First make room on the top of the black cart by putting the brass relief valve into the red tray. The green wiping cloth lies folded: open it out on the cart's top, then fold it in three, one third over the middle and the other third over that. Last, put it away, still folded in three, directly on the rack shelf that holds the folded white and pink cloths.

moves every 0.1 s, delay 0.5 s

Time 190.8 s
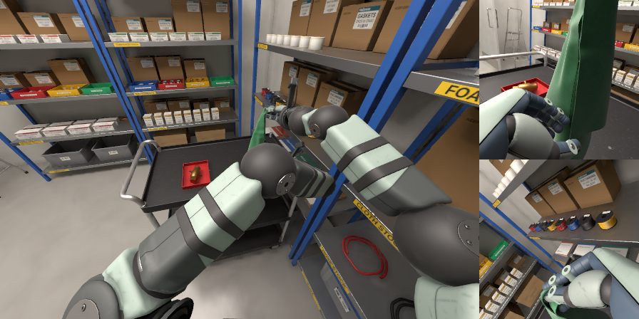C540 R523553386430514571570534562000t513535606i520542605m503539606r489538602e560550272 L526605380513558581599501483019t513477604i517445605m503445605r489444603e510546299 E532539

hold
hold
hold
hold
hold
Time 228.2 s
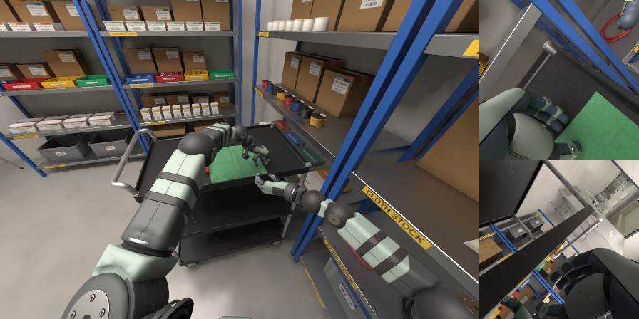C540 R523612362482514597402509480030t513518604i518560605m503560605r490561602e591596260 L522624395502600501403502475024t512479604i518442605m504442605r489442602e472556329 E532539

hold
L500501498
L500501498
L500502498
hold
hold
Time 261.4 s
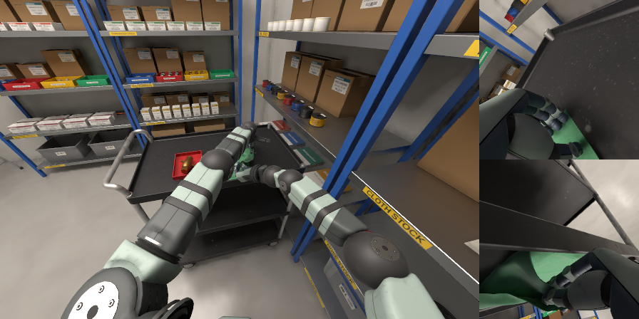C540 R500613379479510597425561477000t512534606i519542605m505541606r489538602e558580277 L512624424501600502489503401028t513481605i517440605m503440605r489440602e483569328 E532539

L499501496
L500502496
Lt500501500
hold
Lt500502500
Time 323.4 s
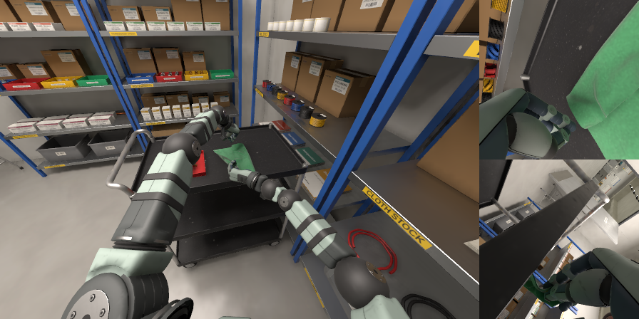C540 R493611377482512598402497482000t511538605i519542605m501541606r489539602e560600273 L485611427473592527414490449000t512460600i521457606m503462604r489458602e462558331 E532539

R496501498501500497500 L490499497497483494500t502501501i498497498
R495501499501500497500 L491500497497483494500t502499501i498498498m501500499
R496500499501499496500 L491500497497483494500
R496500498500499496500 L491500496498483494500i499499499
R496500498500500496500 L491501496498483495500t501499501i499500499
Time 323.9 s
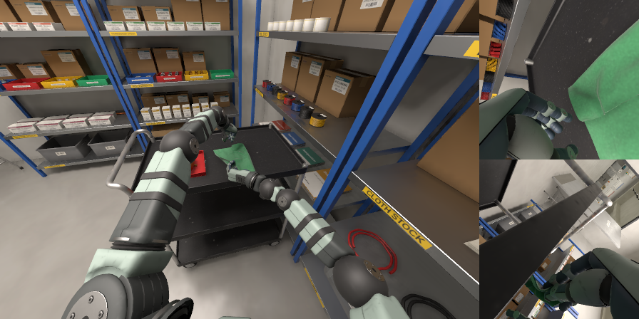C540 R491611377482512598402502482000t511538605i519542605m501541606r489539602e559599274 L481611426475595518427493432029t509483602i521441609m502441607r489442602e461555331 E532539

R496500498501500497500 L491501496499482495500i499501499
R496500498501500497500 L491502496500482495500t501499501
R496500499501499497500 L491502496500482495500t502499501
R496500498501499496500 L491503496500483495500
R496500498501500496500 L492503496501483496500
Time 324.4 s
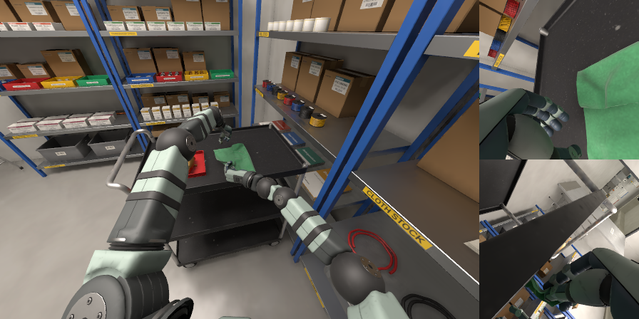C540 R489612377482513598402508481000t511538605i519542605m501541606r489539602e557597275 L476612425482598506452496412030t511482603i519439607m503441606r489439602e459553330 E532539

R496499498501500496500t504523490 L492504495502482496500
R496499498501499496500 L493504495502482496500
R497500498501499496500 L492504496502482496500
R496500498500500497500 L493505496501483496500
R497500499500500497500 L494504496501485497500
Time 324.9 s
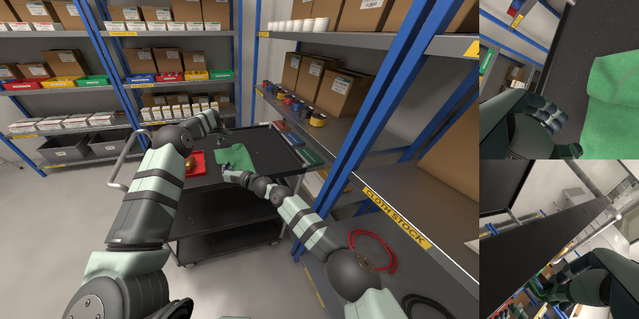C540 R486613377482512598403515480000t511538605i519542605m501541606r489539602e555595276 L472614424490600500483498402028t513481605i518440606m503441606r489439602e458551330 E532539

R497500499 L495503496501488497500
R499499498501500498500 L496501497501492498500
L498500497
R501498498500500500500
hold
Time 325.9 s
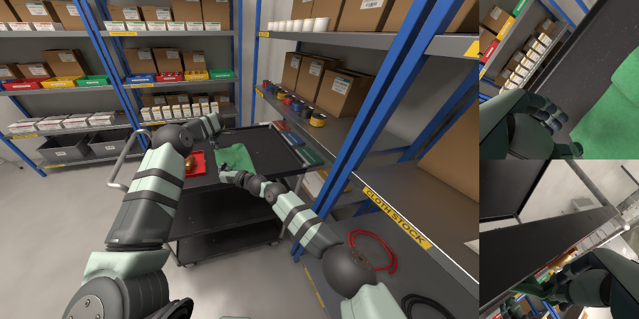C540 R483613377482512598405524480000t511538605i519542605m501541606r489539602e552593277 L467617422500600502525502403028t513481605i518440606m503441606r489439602e459552330 E532539

hold
hold
L500505498
L500511498
L501513498
L501511498
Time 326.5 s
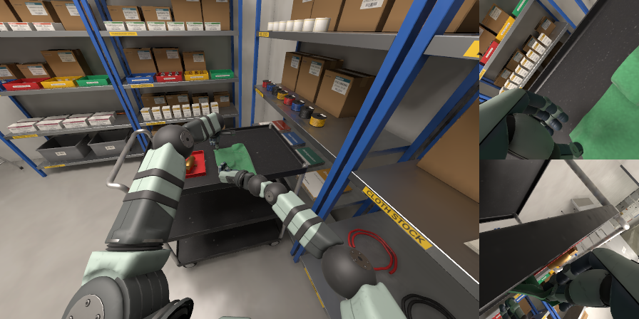C540 R483613377482512598405524480000t511538605i519542605m501541606r489539602e552593277 L467617423499600502525502403028t513481605i518440606m503441606r489439602e459552330 E532539

L500506498
L500501498
hold
hold
L500499498
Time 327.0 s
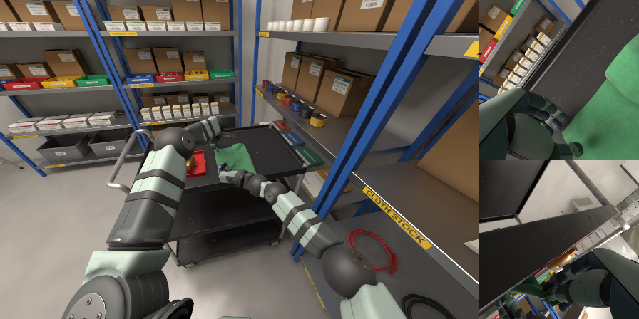C540 R483613377482512598405524480000t511538605i519542605m501541606r489539602e552593277 L467623423499600502525502403028t513481605i518440606m503441606r489439602e459554330 E532539

L500501498
hold
L500501498
L500502498
L500502498
L500502498
hold
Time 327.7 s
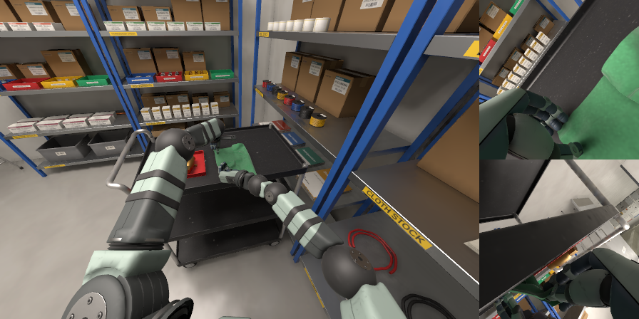C540 R483613377482512598405524480000t511538605i519542605m501541606r489539602e552593277 L467624423499600502525502403028t513481605i518440606m503441606r489439602e459555331 E532539

L500503498
hold
L500502498t500496500i500505500m500504500r500504500
Lt500495500i500506500m500506500r500506500
Lt500495500i500507500r500506500
Lt500495500i500507500m500506500r500506500
Lt500496500i500507500m500506500r500506500
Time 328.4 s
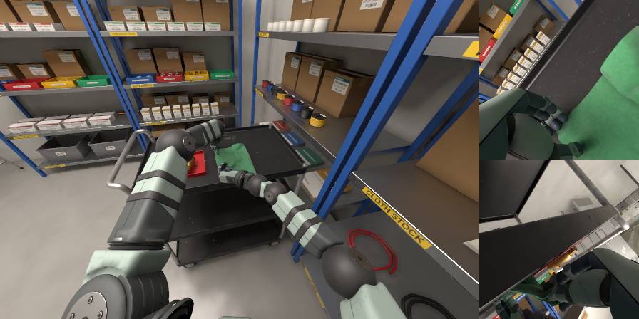C540 R483613378482512598405524480000t511538605i519542605m501541606r489539602e552593277 L467624423500600502525502403028t513481605i518440606m503441606r489439602e459556331 E532539

Lt500495500i500507500m500506500r500506500
Lt500495500i500507500m500506500r500506500
Lt500495500i500507499m500506500r500506500
Lt500495500i500508498m500506500r500506499
Lt500494500m500506500r500506499
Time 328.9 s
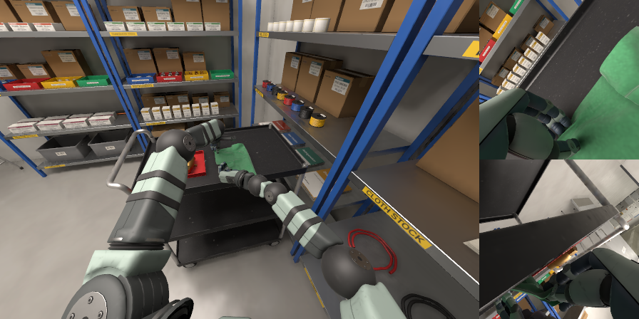C540 R483613378482512598405524480000t511538605i519542605m501541606r489539602e552593277 L467624423500600502525502403013t512475605i518450606m503449606r489448603e459556331 E532539

Lt500493499m500506499r500506500
Lt501493498i499503499m500503498
Lt501485495i498508497m501506497
Lt502478491i498512494m501507496
Lt503476490i498514494m501508496
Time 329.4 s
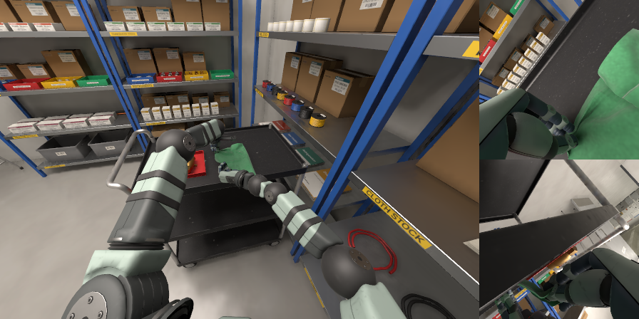C540 R483613378482512598405524480000t511538605i519542605m501541606r489539602e552593277 L467624423500600502525502403000t512470605i518459605m503457606r489458602e459556331 E532539

Lt503476490
hold
hold
hold
R502499499500500502500 L502495498500505503500
R504498499500500504500 L505489498501510506500
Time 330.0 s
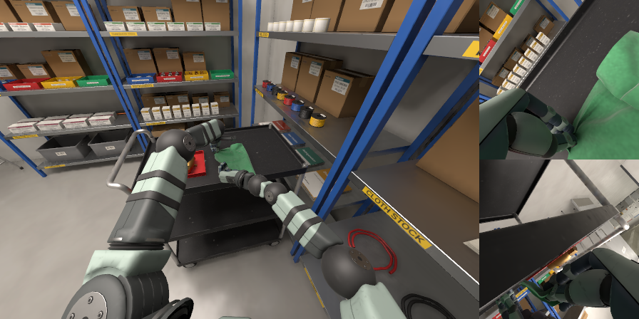C540 R483613378482512598405524480000t511538605i519542605m501541606r489539602e552593277 L467624423500600502525502403000t512469605i518460605m504459606r489462602e459556331 E532539

R506497498499501506500 L508484499502513507500
R507497497499501506500 L510481499502515508500
R506497497499501506500 L510484498502516508500
R506497498499500506500 L511488499502516508500
R506498499499500505500 L511490500502515508500
R506498499499501505500 L512492500502515508500
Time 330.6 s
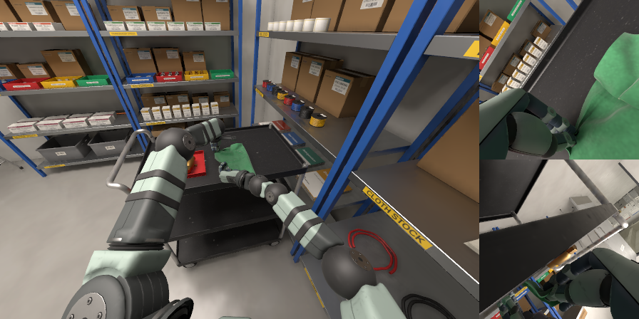C540 R484613377482512598404520480000t511538605i519542605m501541606r489539602e553594276 L469622423494600503515504401000t511468605i518461604m504458606r489462602e460552330 E532539

R506498498500501505500 L512493499502516508500
R506498498500501505500 L512493499502516508500
R506497498499500505500 L512493499502515508500
R505497498499500505500 L512493500502515508500
R506498499499501505500 L511494500501514508500
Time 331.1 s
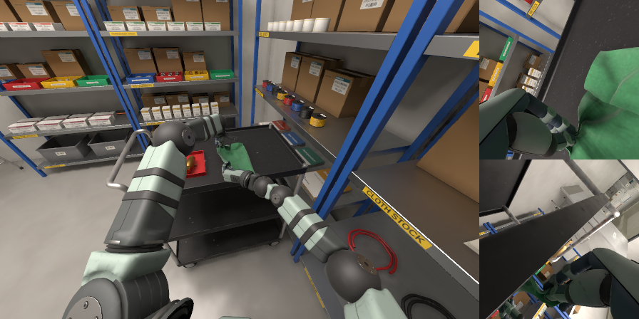C540 R488612377482512598402509481000t511538605i519542605m501541606r489539602e556597275 L474615424482598510486507401000t511468605i518461604m504458606r489462602e461548328 E532539

R505498499500501504500 L509495499501512507500
R503498498500500503500 L506497499501507504500
R501498498500500501500
hold
hold
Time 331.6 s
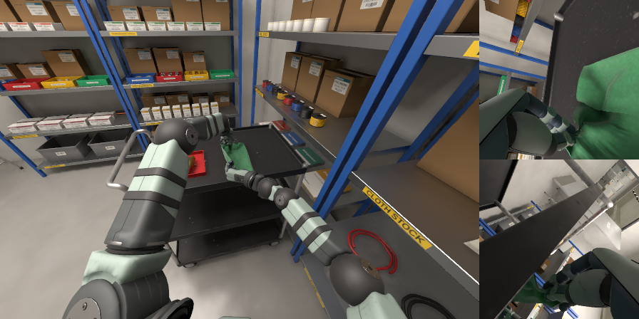C540 R490611378482512598402500482000t511538605i519542605m501541606r489539602e558599274 L480612425471594520457506410000t511467605i518461604m504458606r489462602e463547327 E532539

hold
R501499498
L501498498500501500500
R503499498500500502500 L504498498501505502500
R506499499499500504500 L508498499502510505500
R508499499499501505500 L511498500502513508500
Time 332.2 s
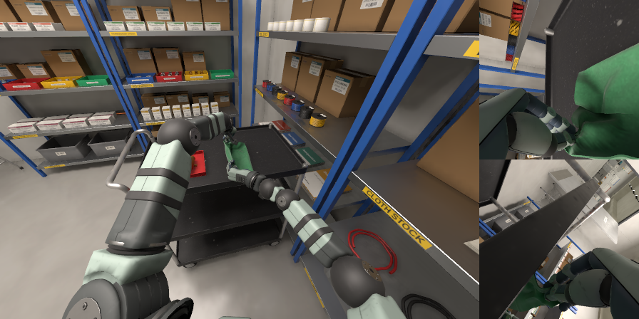C540 R491611378482512598402497482000t511538605i519542605m501541606r489539602e558600274 L482611426469592523449504414000t511467605i518461604m504458606r489462602e464547327 E532539

R509500499499501505500 L512498501502515508500
R509500499499501506500 L512498501503516508500
R509499500499501506500 L511499500503516508500
R508499500499501506500 L512500500503516509500
R509500500499501506500 L513501500503515509500
R510501499499500506500 L514503501502515508500
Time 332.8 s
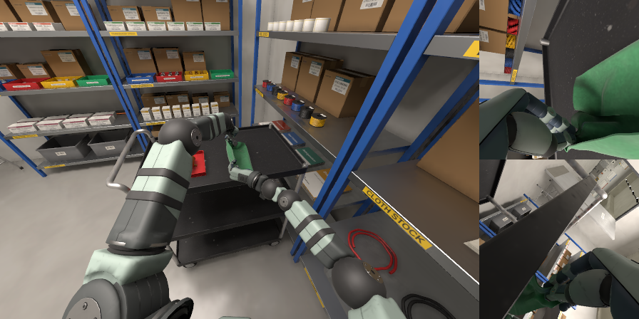C540 R494611378482512598402491483000t511538605i519542605m501541606r489539602e559602273 L485611426465589530436501423000t512467605i518461604m504458606r489462602e466547327 E532539

R512500500499501507500 L514505501502516508500
R512501500499501508500 L514508501503516508500
R511502500499501508500 L515509501503515508500
R511502499499501507500 L514509501502514507500
R509502499499501506500 L511509500502512506500
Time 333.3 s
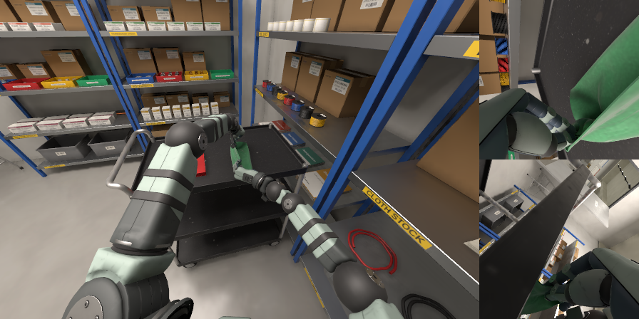C540 R499611379482512598403480485000t511538605i519542605m501541606r489539602e560604272 L492611428463581545417493444000t512467605i518461604m504458606r489462602e469550328 E532539

R505501498500500504500 L505505499502507504500
R501499497 L501500499
hold
R500498497500500500500
L499499499500500500500t503479491i498511495
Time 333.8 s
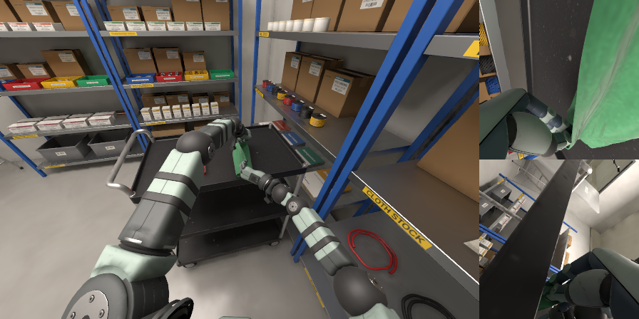C540 R505613380482512598406467487000t511539605i519542605m501541606r489539602e560607271 L499616430466575557407482469000t512467605i518461604m504458606r489462602e472558330 E532539

Rt503514494i498491496m502496497r500504500 L500499499t502485494i499505497m499504497r500496500
R501498497t502498499i499503500m502506499r499510500 L502498499t501498498i500494500m499495498r500491500
R502497497t501487500i500511500m501512500r500512500 L503498498t501507500i500486502m500489500r500489500
R502497498t501484500i499513500m500511499r500512500 L502498498t501510500i500486500m500490499r500488500
R502498498t501485500i498510499m501509499r501508500 L503499497t500509501i500490500m500493500
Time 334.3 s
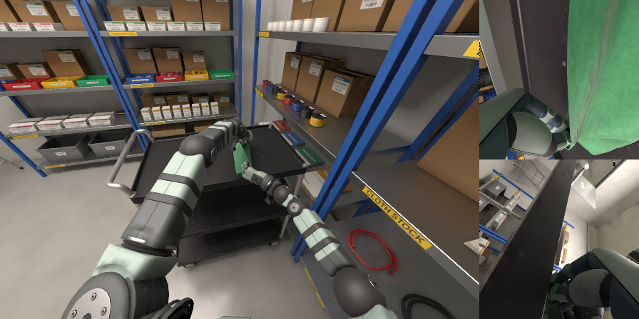C540 R506613380482512598407464487000t511539605i519542605m501541606r489539602e560607271 L500617430467573560406479473000t512467605i518461604m504458606r489462602e472559330 E532539

R502498498t500494500i499504500m501504499 L503499497
Rt500499500m501501500 L502499497
R501498497i500499500 L501498497500499499500
R503497491 L503498498500498497500
R506496483i500499500 L506497499501497494500
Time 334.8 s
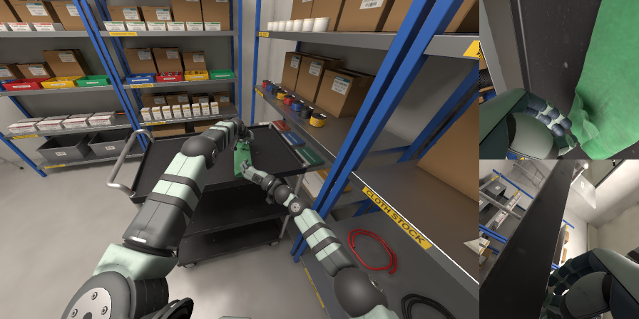C540 R506613380482512598407464487017t513525605i518555605m503553605r489553602e561607271 L502616431467573560406479473014t513474604i518448605m503447605r489448602e473560330 E532539

R509495479 L510496499501495490500
R509495478t500498500i500502500m500502500r500502500e517515486 L513493499501494487500t500502500i500498500m500498500r500498500
R509494480500500499500t500495500i500505500m500506500r500506500 L513492499501493485500t500503500i500497500m500497500r500497500
R509495483501500497500t500494500i500506500m500506500r500506500 L511491498501491485500
R510495485502499492500 L509488497498489487500
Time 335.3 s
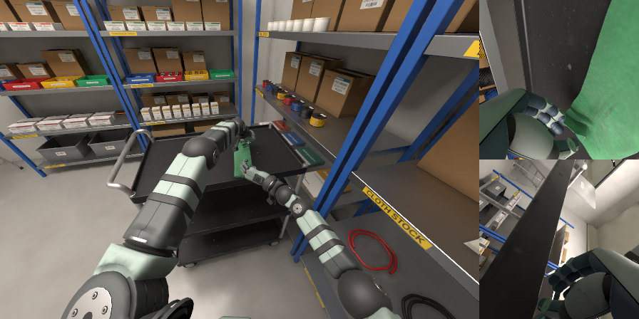C540 R508612377482512598407465487018t513524605i518555605m504554605r490555602e565610268 L504616431468574559406484470016t512475604i518446605m503446605r489446602e474560330 E532539

R511495486502498487500r500502500 L509485495495487489500
R513492486502498483500 L508483494494486490500
R514493486503498482500 L506483492494486491500
R514493486503498481500 L505482492494486491500
R514492486503498481500 L504482492495485491500
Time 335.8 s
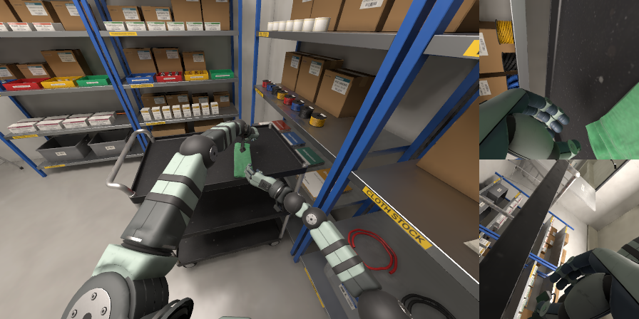C540 R513610368483512598405470487029t512518605i518560605m504560605r490561602e575614262 L510613431479581555411507456022t512478604i518443605m503443605r489443602e473558330 E532539

R514492486502498481500 L503483491494485491500
R515493486502498482500 L502484490494486491500t500502500i500498500m500498500r500498500
R515493486503498482500 L501485488494486492500
R514493486503498481500 L500486486494485493500
R513492486502499482500 L498487483493485493500
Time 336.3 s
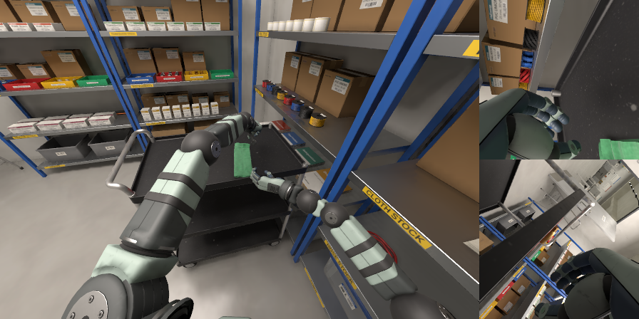C540 R520606361483513598402504483031t512518605i518561605m504561605r490561602e587604260 L514604428482590540428516432022t512478604i518443605m503443605r489443602e475553327 E532539

R512493488502499484500 L496488481493485493500
R509495490502499488500 L495489481493485493500
R506497493501499492500 L495490481492485494500
R503498496500499496500 L495491481493486494500
L495492483494488495500
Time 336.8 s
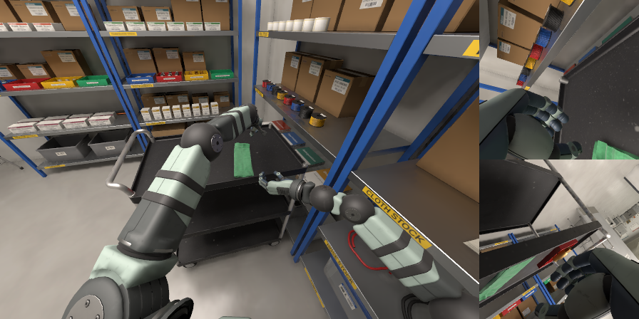C540 R527603354485514598409537481031t512518605i518561605m504561605r490561602e595592257 L514597422487596525452515414026t512480604i518441605m503441605r489441602e477546324 E532539

L495493487495491496500
L497495490497494497500
L498497494498496499500
hold
L500499499500500500500
